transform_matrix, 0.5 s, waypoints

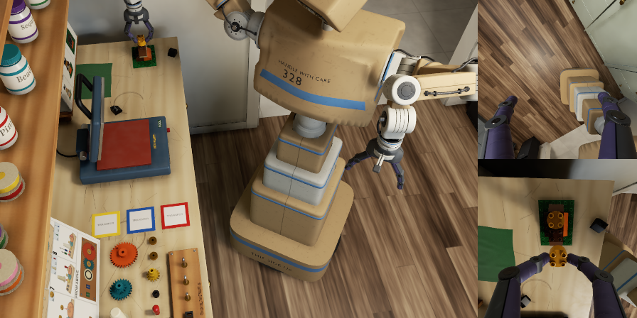R 0 -727 126, 0 0 -100, -55 83 0, 24, tips 0 -20 145, 0 21 146. L 351 278 273, 0 0 -100, 0 -100 0, 126, tips 0 75 146, 0 -74 147. Base. Camera 1201 250 1356, -55 -25 -80, -43 90 1
right matrix: -0.832 -0.554 0.003 0.000 -0.554 0.832 0.002 -0.727 -0.004 0.000 -1.000 0.126; gripper: 0.024; thumb: 0.000 -0.020 0.145; index: 0.000 0.021 0.146
left matrix: 1.000 0.000 -0.002 0.351 0.000 -1.000 0.001 0.278 -0.002 -0.001 -1.000 0.273; gripper: 0.126; thumb: 0.000 0.075 0.146; index: 0.000 -0.074 0.147
base: 0.000 0.000 0.000

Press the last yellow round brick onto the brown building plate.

right matrix: -0.817 -0.577 -0.005 -0.018 -0.577 0.817 0.001 -0.744 0.004 0.004 -1.000 0.123; gripper: 0.010; thumb: 0.000 0.010 0.131; index: 0.000 -0.022 0.121
left matrix: 1.000 0.000 -0.001 0.351 0.000 -1.000 0.001 0.278 -0.001 -0.001 -1.000 0.273
